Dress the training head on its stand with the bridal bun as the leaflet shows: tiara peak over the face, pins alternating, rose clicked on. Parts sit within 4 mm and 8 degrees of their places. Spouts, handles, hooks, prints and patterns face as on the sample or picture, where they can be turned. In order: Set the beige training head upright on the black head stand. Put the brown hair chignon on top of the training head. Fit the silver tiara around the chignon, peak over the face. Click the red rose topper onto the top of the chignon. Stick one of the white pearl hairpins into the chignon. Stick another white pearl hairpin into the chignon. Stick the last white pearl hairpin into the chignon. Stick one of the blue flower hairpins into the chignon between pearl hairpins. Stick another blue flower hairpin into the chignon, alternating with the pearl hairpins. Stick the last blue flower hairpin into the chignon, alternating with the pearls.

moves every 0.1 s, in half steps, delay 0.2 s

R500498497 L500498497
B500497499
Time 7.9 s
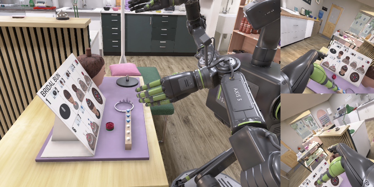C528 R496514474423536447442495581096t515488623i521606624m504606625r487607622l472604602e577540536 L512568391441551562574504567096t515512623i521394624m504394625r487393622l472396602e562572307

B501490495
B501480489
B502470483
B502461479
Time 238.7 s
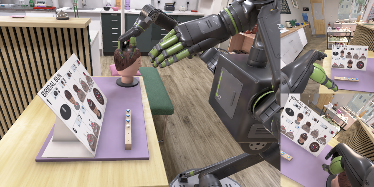C528 R485572476500599490400499490007t515531624i516563626m507544574r490541566l478539560e559550536 L521536373467580550590511542096t515512623i521394624m504394625r487393622l472396602e562545297

R510552411492518499500
R512554413492516499500
R512554413490516500500
R510554414491514502500
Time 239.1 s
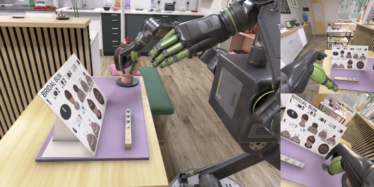C528 R487584457499599485400500504007t515531624i516563626m507544574r490541566l478539560e552549531 L521536373467580550590511542096t515512623i521394624m504394625r487393622l472396602e562545297

R512554413493514501500e445492442
R512552413493514501500e443492433
R512552413493514501500e442500426
R512554413493512501500e444508422
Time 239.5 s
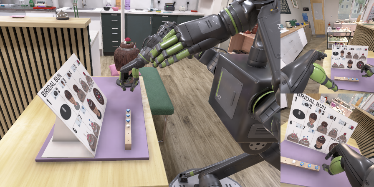C528 R489596438497598479401500514007t515531624i516563626m507544574r490541566l478539560e540547520 L521536373467580550590511542096t515512623i521394624m504394625r487393622l472396602e562545297

R511552416493512501500e449512418
R510544424493510501500e457514422
R510538433496508501500
R506526451496506501500
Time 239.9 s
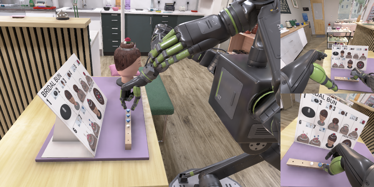C528 R492608419495597475403501523007t515531624i516563626m507544574r490541566l478539560e528548503 L521536373467580550590511542096t515512623i521394624m504394625r487393622l472396602e562545297

R506516469
R504506486
hold
hold
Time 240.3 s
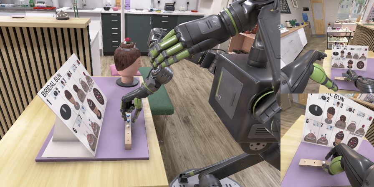C528 R493614409494596473404501527007t515531624i516563626m507544574r490541566l478539560e522552491 L521536373467580550590511542096t515512623i521394624m504394625r487393622l472396602e562545297

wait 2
R501496504
R502498506
R502498506
hold
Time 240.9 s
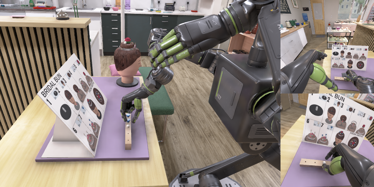C528 R493614409494596473404501527007t515531624i516563626m507544574r490541566l478539560e522552491 L521536373467580550590511542096t515512623i521394624m504394625r487393622l472396602e562545297

hold
hold
R497506500500502500500
R494516499
R496520501
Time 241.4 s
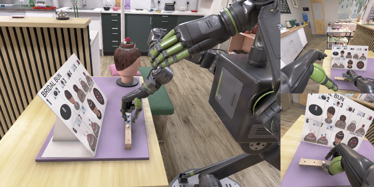C528 R493614410494596473404501527007t515531624i516563626m507544574r490541566l478539560e522552491 L521536373467580550590511542096t515512623i521394624m504394625r487393622l472396602e562545297

R498520501
R501518502
R501514502
hold
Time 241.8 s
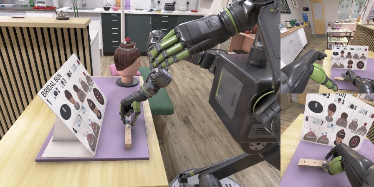C528 R492618410494596473404501527007t515531624i516563626m507544574r490541566l478539560e521555491 L521536373467580550590511542096t515512623i521394624m504394625r487393622l472396602e562545297

hold
hold
Rt500505500i500495500
hold
Rt500505500i500495500
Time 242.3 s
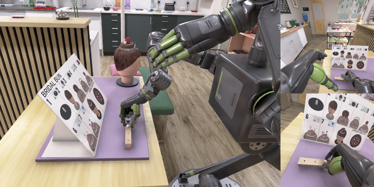C528 R492620410494596473404501527007t515531624i516563626m507544574r490541566l478539560e521556490 L521536373467580550590511542096t515512623i521394624m504394625r487393622l472396602e562545297

Ri501496500
Rt500504498i501495498m500500499
Rt501508497i502491497m500500497r500500498l501500498
Rt501512496i502488495r500500497
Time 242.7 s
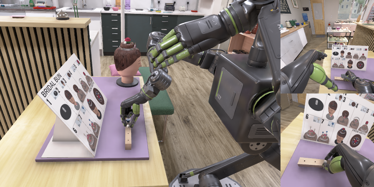C528 R492620410494596473404501527002t515534625i516559626m507544574r490541566l478539560e521556490 L521536373467580550590511542096t515512623i521394624m504394625r487393622l472396602e562545297

Ri501490496m500500497l501500497
Ri501490496m500500497r500500497l501500497
Rm500500497r500500497
Rm500500497l501500498
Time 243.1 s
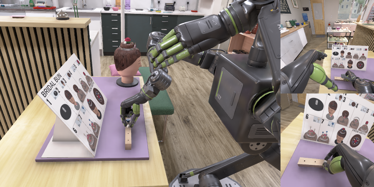C528 R492620410494596473404501527000t515535624i516557625m507544571r490540563l479539558e521556490 L521536373467580550590511542096t515512623i521394624m504394625r487393622l472396602e562545297

Rm500500497r500500497l500500498
R501492502
R501480502m500500497r500501497l500500498e504482499
R503468503
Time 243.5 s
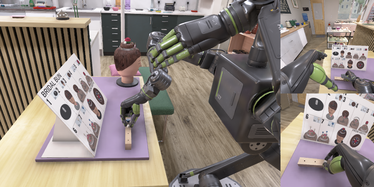C528 R492620410494596473404501527000t515535624i516557625m507544567r490540560l479539554e521556490 L521536373467580550590511542096t515512623i521394624m504394625r487393622l472396602e562545297

R503462503t502511497m500500497r500501498l500501498
R502458506500502500500
R501454514500504500500
R504450530500508500500m500501498r499501499l500501499
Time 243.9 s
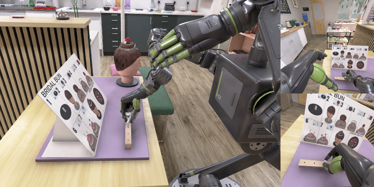C528 R492613410493596473404501528001t515535624i516557625m507544564r490541557l479540552e522552491 L521536373467580550590511542096t515512623i521394624m504394625r487393622l472396602e562545297

R506446549500514500500i501494498
R505442566500520500500t500505498m500501499r499501499l500501499e531466544
R507442575502522499500t499500501i499502502m499499512r500498510l501498508
R506462552502516499500
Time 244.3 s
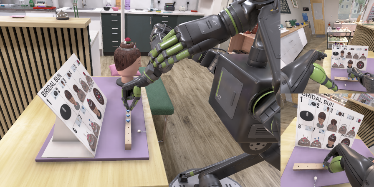C528 R492602418491596474406501535000t516541623i517552623m507545562r490542556l478541551e525547496 L521536373467580550590510542096t515512623i521394624m504394625r487393622l472396602e562545297

R504486520500506500500i500501502
Rt500503501i500497501m500500503
Rt500501500i500498500
R503500500500502500500t500502499i500498498
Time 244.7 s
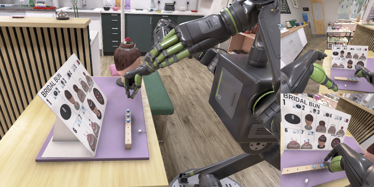C528 R493596426489596475410501544000t515540624i516554626m506544574r490540566l479539559e530543503 L521536373467580550590511542096t515512623i521394624m504394625r487393622l472396602e562545297

R506502498500508500500t500498499i500502499
R508508494502514499500t500493500i499507500
R513516487505522496500t500490500i499509500
R517522483505530493500
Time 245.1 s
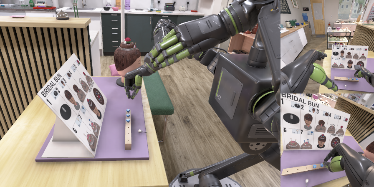C528 R493597426488596476412501547000t515540624i516554625m506543574r490540566l479539559e530543502 L521536373467580550590511542096t515512623i521394624m504394625r487393622l472396602e562545297

R522524482504534492500t500495500
R523524484505536491500
R520524484505534491500e485498437
R517524483504534489500e493488441
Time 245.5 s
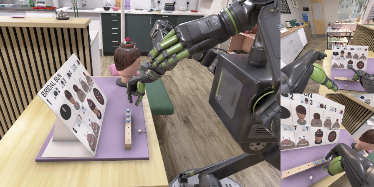C528 R497602423489598482425504566007t515531624i516562625m506544574r490540566l479539559e525542491 L521536373467580550590511542096t515512623i521394624m504394625r487393622l472396602e562545297

R514522486504536489500e497486443
R513520487502536490500e494498448
R511522486502534493500e492508452
R510524484502534493500e497504448
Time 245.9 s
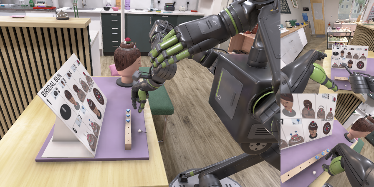C528 R500607419492599488446506584007t515530624i516562625m506544574r490540566l479539559e523541478 L521536373467580550590511542096t515512623i521394624m504394625r487393622l472396602e561545298

R509524482502536493500e501496445
R506522482502536496500e504496445
R505524481504536499500e500510446
R506528479506536501500e503510443
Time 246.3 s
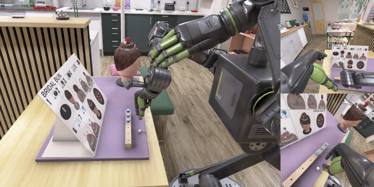C528 R502613415494599492470506595007t515530624i516562625m506544574r490540566l479539559e523541467 L521536373467580550590511542096t515512623i521394624m504394625r487393622l472396602e562545297

R508528478506532501500e525476423
R506524479505528503500e544452412
R505514483504522505500e541462427
R502508490503514503500e527482454
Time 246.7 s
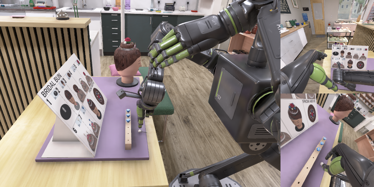C528 R503619411493600498496502600007t515530624i516562625m506544574r490540566l479539559e525540453 L521536373467580550590510542096t515512623i521394624m504394625r487393622l472396602e561545298

R502504499e514494479
R501500502500502500500
hold
hold
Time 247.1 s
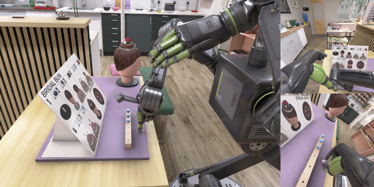C528 R503621409491600501505500600007t515530624i516562625m506544574r490540566l479539559e531535442 L521536373467580550590511542096t515512623i521394624m504394625r487393622l472396602e561545298

hold
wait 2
R501500502
hold
hold
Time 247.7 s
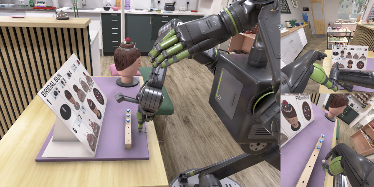C528 R503621409491600501505500600007t515530624i516562625m506544574r490540566l479539559e531535442 L521536373467580550590511542096t515512623i521394624m504394625r487393622l472396602e561545298

R503506510498500501500e503494500
R504514517e506490501
R503516516e505494496
R502518509e502502490
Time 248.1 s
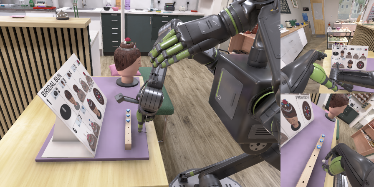C528 R503622409490600500505500600007t515530624i516562625m506544574r490540566l479539559e531535442 L521536373467580550590511542096t515512623i521394624m504394625r487393622l472396602e561545298

R501518504e501506489
R501514502e502506490
R501506502
R501500502
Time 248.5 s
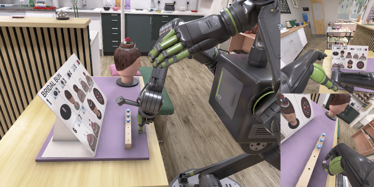C528 R504627411490600500505500600007t515530624i516562625m506544574r490540566l479539559e532535441 L521536373467580550590511542096t515512623i521394624m504394625r487393622l472396602e561545298

hold
hold
Rt500505500i500497500
hold
hold
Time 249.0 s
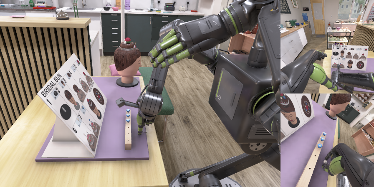C528 R504628411490600500505500600007t515530624i516562625m506544574r490540566l479539559e532535440 L521536373467580550590511542096t515512623i521394624m504394625r487393622l472396602e561545298

Rt500504500i500497500
Rt500504500
Rt500501500i500501500
Rt501505498i501495498m500500499r500500499
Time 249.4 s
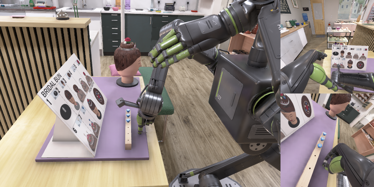C528 R504628411490600500505500600001t515535624i516559625m506543574r490540566l479539559e532535440 L521536373467580550590511542096t515512623i521394624m504394625r487393622l472396602e561545298

Rt501510496i502490496m500500497r500500497l500500498
Rt501513495i502487495l501500497
Ri502488496m500500497r500500497
Rm500500497r500500497l501501497
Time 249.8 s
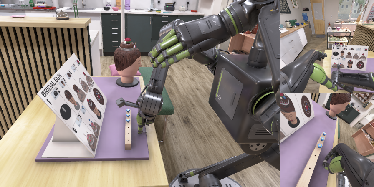C528 R504628411490600500505500600000t516537624i516558625m506544573r490540565l479539558e532535440 L521536373467580550590511542096t515512623i521394624m504394625r487393622l472396602e561545298

Rm500500497r500500497
Rm500500497r500500497l500500498
Rm500500497r500500497l500500498
hold
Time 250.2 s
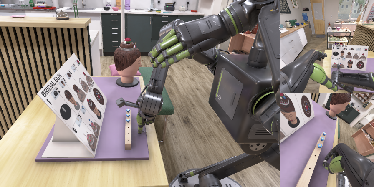C528 R504628411490600500505500600000t515537624i516558625m506544569r490540561l479539555e532535440 L521536373467580550590511542096t515512623i521394624m504394625r487393622l472396602e561545298

R503492503m500500497r500501497l500501498
R502480506e497492515
R501468517497494500500t500505498i500495498m500500497e490488539
R498460535494486499500t500502499i500498499m500501499r500502499l500501499e484484570
R494458556493478498500t500504499i500496499l500501500e482484595
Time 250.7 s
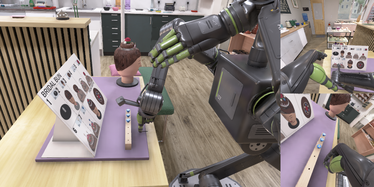C528 R504626411490600500505500600000t516542622i517553623m506544565r490540558l479540552e532534441 L521536373467580550590511542096t515512623i521394624m504394625r487393622l472396602e561545298

R494468556495478497500t500498502i500502502m500499510r500499509l500499508e490484586
R497484531m500499510
R501496507t500499502i500500502
R502498499500500500500t500502501i500498501
